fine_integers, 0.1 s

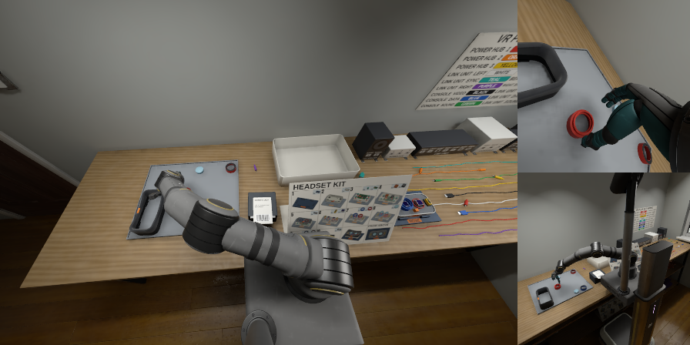R 440 458 862, 0 0 -100, 96 28 0, 67, tips 13 -1 104, 18 79 105, 4 79 105. Base. Head -5 55. Camera 11 154 1541, 57 -5 -82, -9 -100 0
44019,45843,86215,18893,25098,-52,6722,1318,-68,10420,1805,7902,10520,358,7926,10540,0,0,0,-893,9598

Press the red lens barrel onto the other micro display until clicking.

43985,45802,83230,18896,25119,17,6725,1317,-51,10420,1808,7885,10523,309,7913,10545,20,19,0,-894,9596
